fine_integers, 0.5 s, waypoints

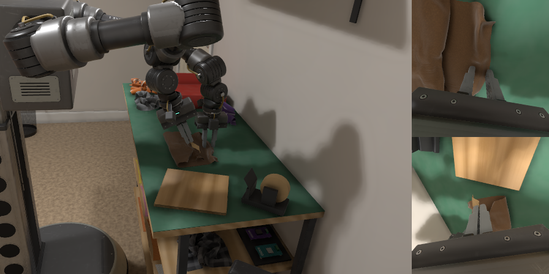R 463 -187 116, 42 -1 -91, -90 3 -42, 1. L 582 -39 13, 0 0 -100, 100 -3 0, 22. Base. Camera 212 -1134 608, 28 85 -44, 96 -27 8
46280,-18712,11600,-19524,20067,-4449,143,58150,-3884,1317,-22491,-21928,-10,2246,0,0,0

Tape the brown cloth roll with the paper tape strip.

46325,-18722,11567,-19537,20062,-4449,0,57721,-3870,1097,-22479,-21924,86,1016,3,0,1
